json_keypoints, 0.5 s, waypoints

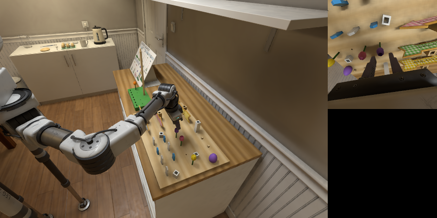R 838 -59 931, 25 0 -97, 0 100 0, 37. Base. Camera 561 -578 1498, 29 73 -62, 93 -37 1
{"arm": {"points": [807.6, -59.2, 1047.5, 838.1, -87.3, 931.4, 838.1, -30.7, 931.4]}, "base": [0.0, 0.0, 0.000]}

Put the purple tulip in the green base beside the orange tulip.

{"arm": {"points": [809.6, -65.1, 1007.8, 841.3, -92.9, 892.0, 841.4, -36.3, 892.2]}, "base": [0.0, 0.1, 0.000]}
